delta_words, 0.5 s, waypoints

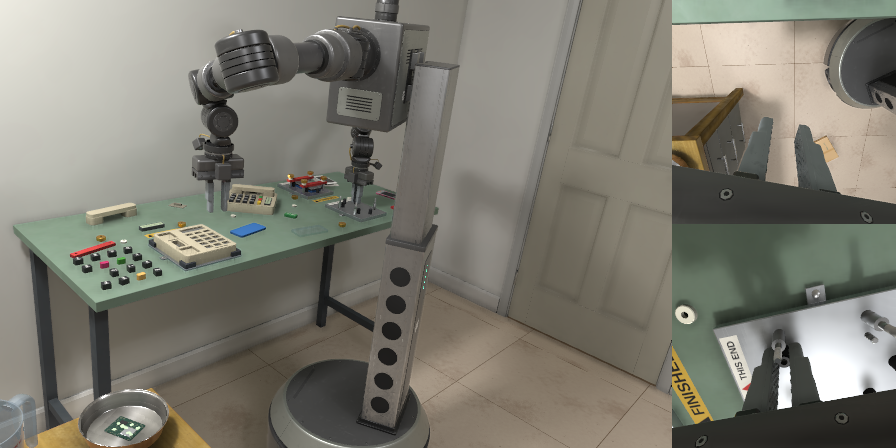R 146 661 2068, 0 100 0, 71 0 -70, 12. L -237 455 1269, 1 100 0, 86 0 50, 23. Base. Camera 692, 4 35 94, 99 -10 0

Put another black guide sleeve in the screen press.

R right 0 open 11 L right 0 B500500500
